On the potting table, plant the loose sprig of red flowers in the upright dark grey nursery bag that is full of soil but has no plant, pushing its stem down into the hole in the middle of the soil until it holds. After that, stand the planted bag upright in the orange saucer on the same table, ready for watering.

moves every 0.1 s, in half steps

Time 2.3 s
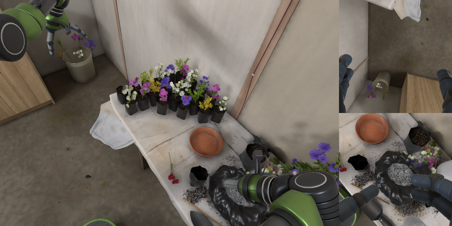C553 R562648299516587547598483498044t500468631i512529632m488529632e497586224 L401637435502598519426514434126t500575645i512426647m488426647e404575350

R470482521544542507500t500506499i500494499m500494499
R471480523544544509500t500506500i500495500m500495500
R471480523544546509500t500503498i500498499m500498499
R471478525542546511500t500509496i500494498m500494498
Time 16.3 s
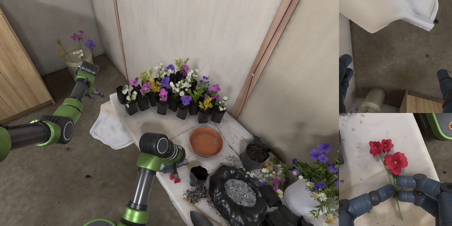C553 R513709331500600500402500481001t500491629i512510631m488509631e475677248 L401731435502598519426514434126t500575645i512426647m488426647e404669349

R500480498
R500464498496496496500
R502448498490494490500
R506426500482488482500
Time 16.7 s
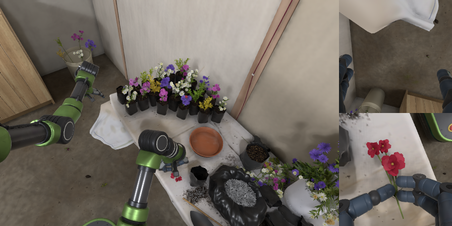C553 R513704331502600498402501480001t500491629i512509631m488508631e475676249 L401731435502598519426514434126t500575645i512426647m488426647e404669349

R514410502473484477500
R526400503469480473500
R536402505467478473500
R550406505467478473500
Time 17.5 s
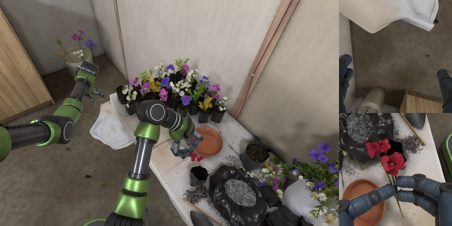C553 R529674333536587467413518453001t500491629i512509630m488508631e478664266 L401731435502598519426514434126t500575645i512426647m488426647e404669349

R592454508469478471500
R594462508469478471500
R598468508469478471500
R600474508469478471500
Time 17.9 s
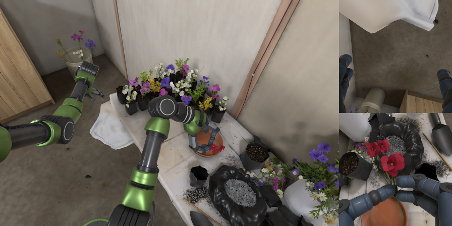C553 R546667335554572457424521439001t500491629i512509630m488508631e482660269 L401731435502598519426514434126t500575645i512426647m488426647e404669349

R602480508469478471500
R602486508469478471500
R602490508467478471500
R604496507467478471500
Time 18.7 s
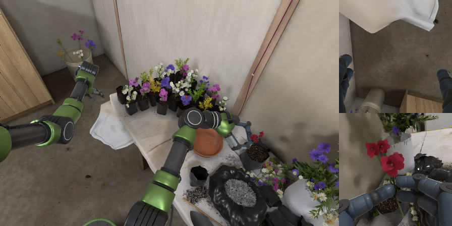C553 R581663338583533454447515416001t500491629i512509630m488508631e493656269 L401731435502598519426514434126t500575645i512426647m488426647e404669349

R582518504475482477500
R562518502482484482500
R546514501486488488500
R524508499492492494500
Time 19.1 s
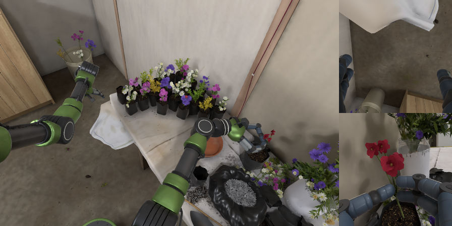C553 R595666339590514459458508410001t500491629i512509630m488508631e498653269 L401731435502598519426514434126t500575645i512426647m488426647e404669349

R512502498
R502500496500498498500
hold
hold
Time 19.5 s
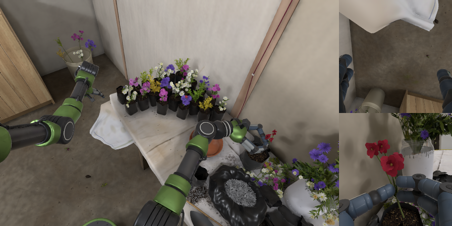C553 R597667339591512461460507409001t500491629i512509630m488508631e499653268 L401731435502598519426514434126t500575645i512426647m488426647e404669349

hold
R500504498510498500500
R502512500516494498500
R502518498518494498500
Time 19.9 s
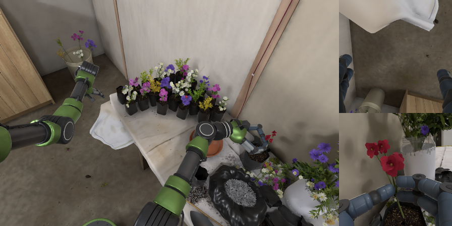C553 R597668340592514463462512408001t500491629i512509630m488508631e499654268 L401731435502598519426514434126t500575645i512426647m488426647e404669349

R500518494514494498500
R500510494
hold
R500500496502500500500
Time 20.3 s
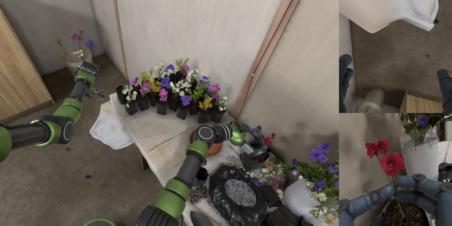C553 R597670339593515466464517408001t500491629i512509630m488508631e498656266 L401731435502598519426514434126t500575645i512426647m488426647e404669349

hold
R498498498
hold
R498500498
R498506496500500498500
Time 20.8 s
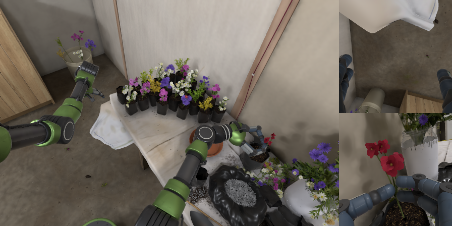C553 R597671340593515466463517409001t500491629i512509630m488508631e498656266 L401731435502598519426514434126t500575645i512426647m488426647e404669349

R498508496
R498510496
R498512496
R500512496
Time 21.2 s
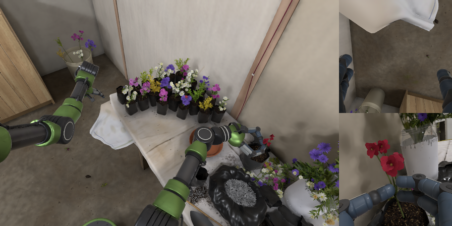C553 R597673339593514466464517408001t500491629i512509630m488508631e498656267 L401731435502598519426514434126t500575645i512426647m488426647e404669349

R500512496
R500512498
R498512498
R498512498
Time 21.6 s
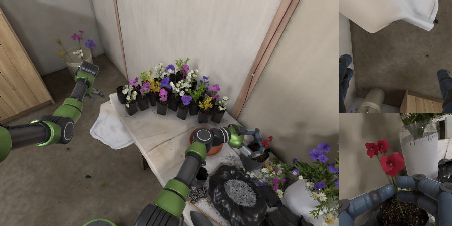C553 R597675340593514466464517409001t500491629i512509630m488508631e499655267 L401731435502598519426514434126t500575645i512426647m488426647e404669349

R498512496
R500512496
R500512496
R500512496
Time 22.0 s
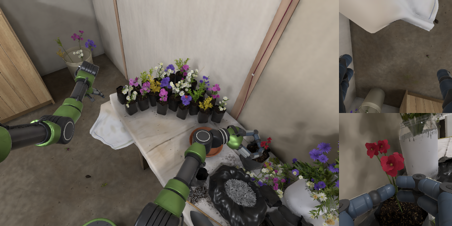C553 R597678340593514466464517409001t500491629i512509630m488508631e499654268 L401731435502598519426514434126t500575645i512426647m488426647e404669349

R500512496
R498512496
R498510496
R498510496
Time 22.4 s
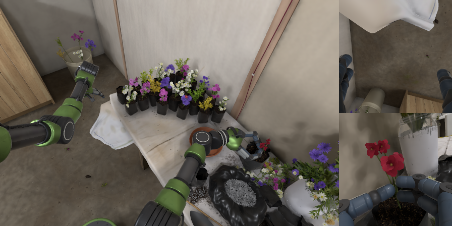C553 R597680339593514466464517409001t500491629i512509630m488508631e499653268 L401731435502598519426514434126t500575645i512426647m488426647e404669349

R500506498
R500504498
R500504496
hold
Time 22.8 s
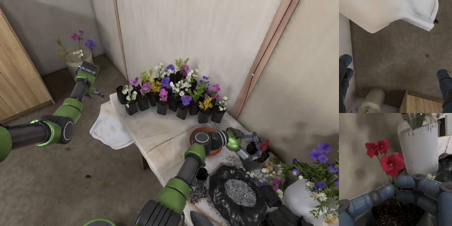C553 R597682340593514466464517408001t500491629i512509630m488508631e500652269 L401731435502598519426514434126t500575645i512426647m488426647e404669349

R498502496
hold
hold
hold
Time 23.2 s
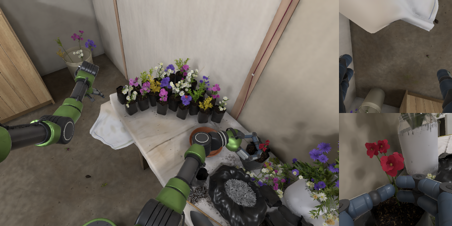C553 R597682340593514466464518409001t500491630i512509630m488508631e500652269 L401731435502598519426514434126t500575645i512426647m488426647e404669349

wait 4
Rt500502498i500499499m500499498
Rt500498499i500502500m500503499
Rt500494500i500505500m500506500
Ri500506501
hold
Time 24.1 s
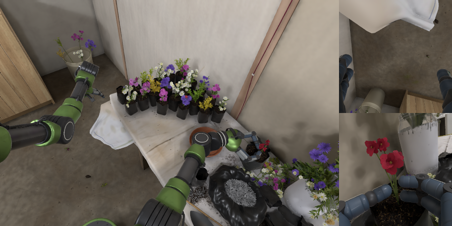C553 R597682340593514466464517408011t500485629i512513631m488513631e500652269 L401731435502598519426514434126t500575645i512426647m488426647e404669349

Ri500502500
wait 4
R498496494
R498494494
hold
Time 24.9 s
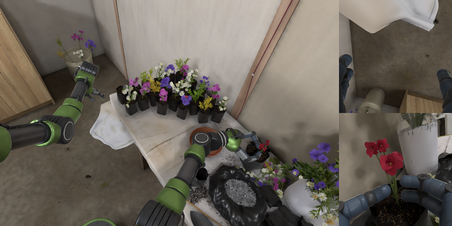C553 R597682339593514466464517408013t500485630i512514631m488514631e499652269 L401731435502598519426514434126t500575645i512426647m488426647e404669349

hold
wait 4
Rt500498501i500501501m500502501
Rt500488510i500511509m500511509
Rt500467518i500532517m500532517
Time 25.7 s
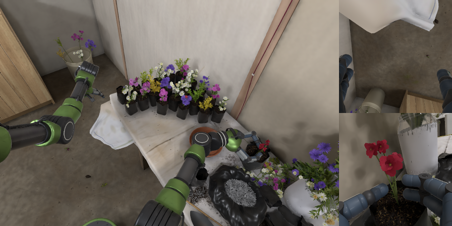C553 R597682339593514466464517409019t500481633i512517633m488517634e499653269 L401731435502598519426514434126t500575645i512426647m488426647e404669349

Rt500454515i500549515m500549515
Rt500455505i500546506m500546506
hold
Rt500486497i500513497m500513497
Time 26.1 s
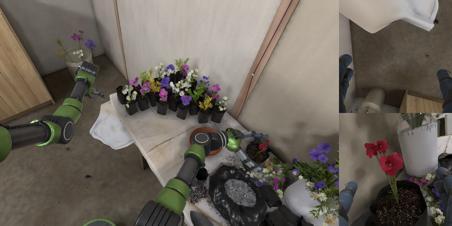C553 R597682339593514466464517409126t500428646i512571647m488571648e499653269 L401731435502598519426514434126t500575645i512426647m488426647e404669349

hold
Rm500502499
R498500498500500504500t500505500i500495500m500496500
R496508500500500512500m500495500
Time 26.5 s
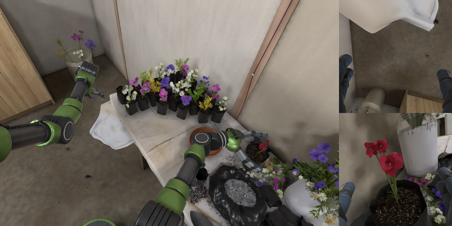C553 R597682339593515466463517409125t500428646i512570647m488571647e499653269 L401731435502598519426514434126t500575645i512426647m488426647e404669349

R494518502499498524500t500505500i500495500m500495500
R492528502499496534500t500505500i500495500m500496500
R492536502497494542500m500496500
R494540500497492546500t500503501m500498501
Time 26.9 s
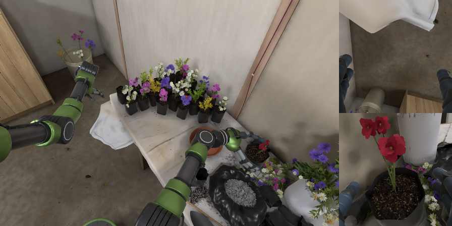C553 R596688340589533467463508408114t500434646i512564647m488565647e499654268 L401731435502598519426514434126t500575645i512426647m488426647e404669349

R496540500499492544500t500501500m500500499
R498536500499494534500t500504500i500496500m500497500
R500526500501498522500
R500514498500498512500t500504500i500496500m500496500
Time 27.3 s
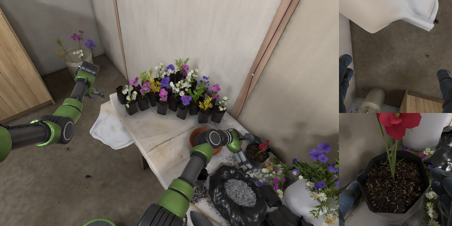C553 R595694341582548469465501406108t500438646i512561647m488563647e501654267 L401731435502598519426514434126t500575645i512426647m488426647e404669349

Rt500503500i500497500m500496500
Rm500496500
Rt500502500i500498500m500499500
Rt500500499m500499500
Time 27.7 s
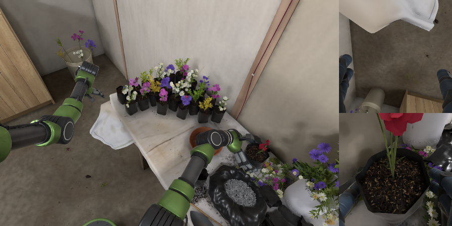C553 R595695341581550470465500406101t500441646i512559647m488559647e501654267 L401731435502598519426514434126t500575645i512426647m488426647e404669349

Rt500508500i500491500m500491500
Rt500511500i500488500m500489500
Rt500512500i500489500m500489500
Rt500506500i500488500m500489500
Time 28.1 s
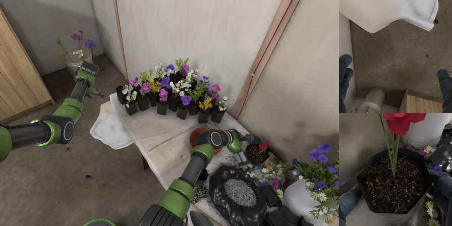C553 R595695341581550470465500406083t500450646i512549647m488550647e501654267 L401731435502598519426514434126t500575645i512426647m488426647e404669349

Rt500501500i500499500m500499500
Rt500506500i500496500m500496500
Rt500512500i500494500m500493500
Rt500513500i500492500m500492500
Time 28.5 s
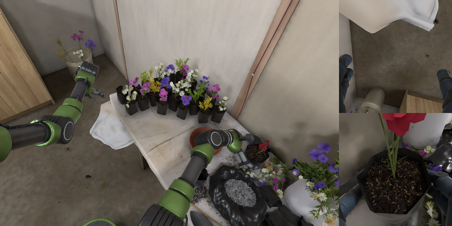C553 R595695341581550470465500406080t500451645i512547647m488549647e501654267 L401731435502598519426514434126t500575645i512426647m488426647e404669349

Rt500514500i500489500m500489500
Rt500513499
hold
Ri500490499
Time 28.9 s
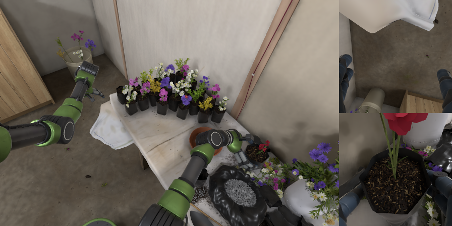C553 R595695341581550470465500406076t500454645i512546647m488548647e501654267 L401731435502598519426514434126t500575645i512426647m488426647e404669349

hold
hold
hold
hold
hold
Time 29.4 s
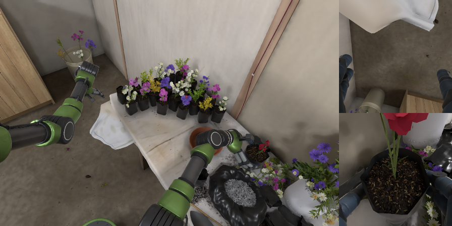C553 R595695341581550470465500406074t500455645i512544646m488546647e501654267 L401731435502598519426514434126t500575645i512426647m488426647e404669349

R498488498
R498474498t500513499i500488499m500488499
R494454498
R484440502500498500500
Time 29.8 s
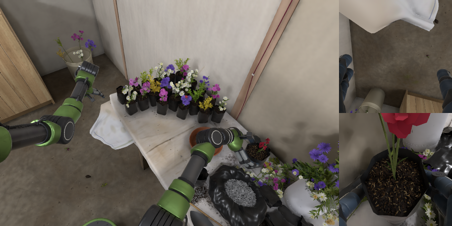C553 R595691341581550470465500406071t500455645i512543646m488545647e501655266 L401731435502598519426514434126t500575645i512426647m488426647e404669349

R456436515500494500500
R429440528500490500500
R405458536500488500500
R395474543500488498500
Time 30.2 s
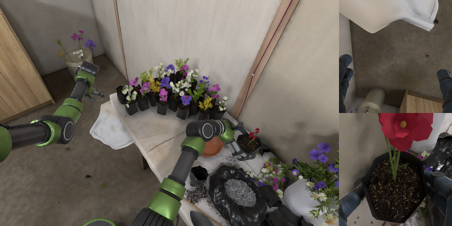C553 R583682346583550475471500404070t500456645i512542646m488544647e495659265 L401731435502598519426514434126t500575645i512426647m488426647e404669349

R391490543500488500500
R391496545500486500500
R389502545500486500500
R391506543500488500500
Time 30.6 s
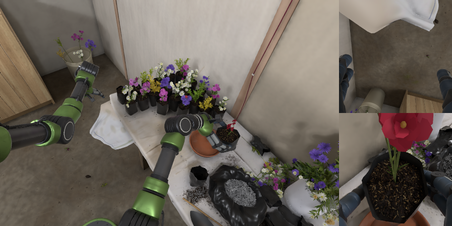C553 R564682355585550482479500402070t500456645i512542646m488544647e486662266 L401731435502598519426514434126t500575645i512426647m488426647e404669349

R405508538500490500500
R423512530500492500500
R445514521500492500500
R462514513
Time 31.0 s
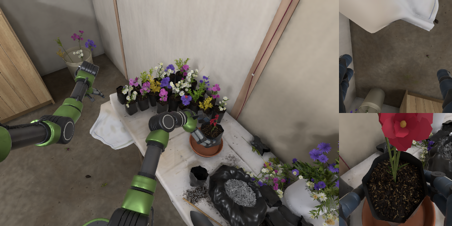C553 R551684361585550486484500401070t500456645i512542646m488544647e480662267 L401731435502598519426514434126t500575645i512426647m488426647e404669349

R478510507
R490504500500498500500
hold
hold
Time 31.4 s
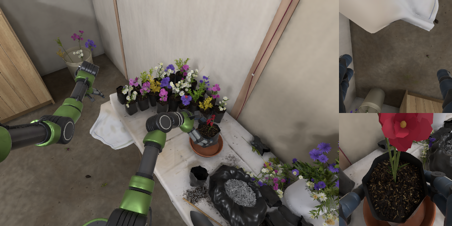C553 R549686361586550487485500401070t500456645i512542646m488544647e479663267 L401731435502598519426514434126t500575645i512426647m488426647e404669349

hold
hold
hold
R500496498
R500496500
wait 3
R498506496
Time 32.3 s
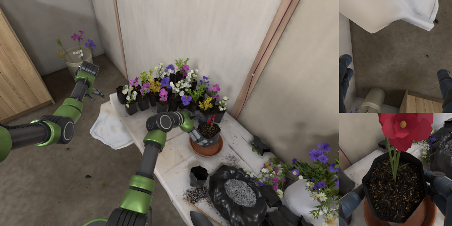C553 R549686362586550487485500401070t500456645i512542646m488544647e479662267 L401731435502598519426514434126t500575645i512426647m488426647e404669349

R498514494
R498526494
R498528496
R498526496
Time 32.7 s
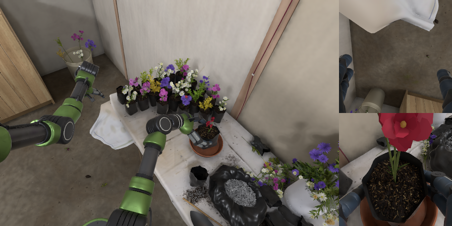C553 R549690361586550487485500401070t500456645i512542646m488544647e479663266 L401731435502598519426514434126t500575645i512426647m488426647e404669349

R498520498
R500512498
R500508498t500509500i500493500m500493500
R500506496t500503500i500498500m500498500
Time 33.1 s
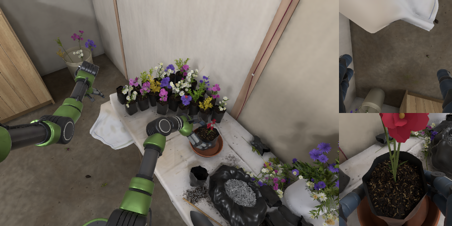C553 R549692361586550487485500401070t500456645i512542646m488544646e479663266 L401731435502598519426514434126t500575645i512426647m488426647e404669349

Rt500499500i500501500m500501500
Rt500498500i500502500m500502500
Rt500497500i500503500m500503500
Rt500497500i500503500m500504500
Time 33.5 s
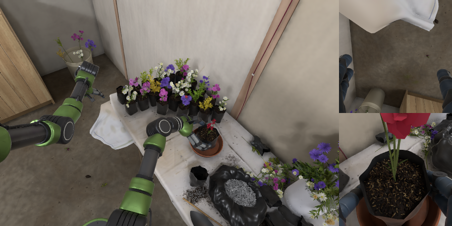C553 R549693361586550487485500401077t500452645i512545646m488547646e479663266 L401731435502598519426514434126t500575645i512426647m488426647e404669349

Rt500489500i500513500m500512500
Rt500485500i500514500m500513500
Rt500489500i500510500m500508500
Rt500496500
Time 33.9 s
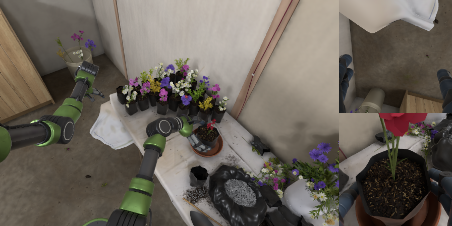C553 R549693361586550487485500401103t500439645i512558647m488559647e479663266 L401731435502598519426514434126t500575645i512426647m488426647e404669349

Rt500501500
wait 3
R490492500t500493500i500507500m500507500
R478484501
R462472503
R450462503
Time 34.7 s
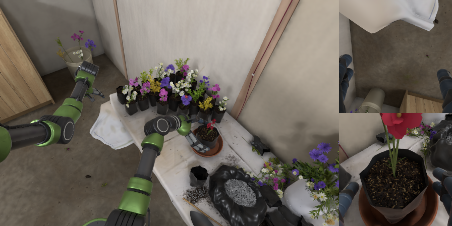C553 R547692362586550487485500401115t500433645i512565647m488565647e478663266 L401731435502598519426514434126t500575645i512426647m488426647e404669349

R438450506
R434442506
R434434508
R438430508
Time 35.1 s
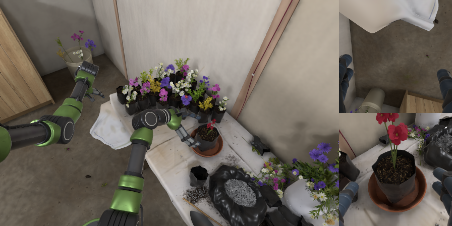C553 R535682363586550488486500401116t500432645i512565647m488566647e473663267 L401731435502598519426514434126t500575645i512426647m488426647e404669349

R448436505
R458446503
R472458501
R480466500
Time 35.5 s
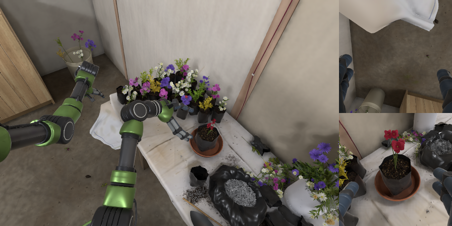C553 R527672364586550487486500401116t500432645i512565647m488566647e470662269 L401731435502598519426514434126t500575645i512426647m488426647e404669349

R488480498
hold
hold
hold
